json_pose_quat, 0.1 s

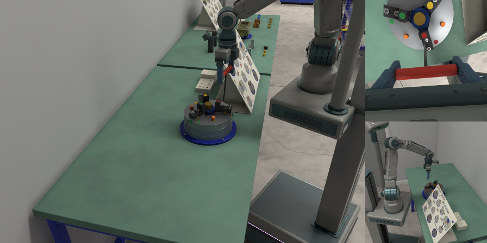R 299 362 1108, -1 0 -100, 20 -98 0, 95. Base. Camera -357 1366 1679, 56 -62 -55, -76 -65 -4
{"arm": {"position": [0.299, 0.362, 1.108], "rotation": [0.001, -0.995, -0.099, 0.006], "gripper": 0.095}, "base": [0.000, 0.000, 0.000]}

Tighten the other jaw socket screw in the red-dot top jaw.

{"arm": {"position": [0.296, 0.361, 1.108], "rotation": [-0.001, -0.948, -0.319, 0.006], "gripper": 0.085}}
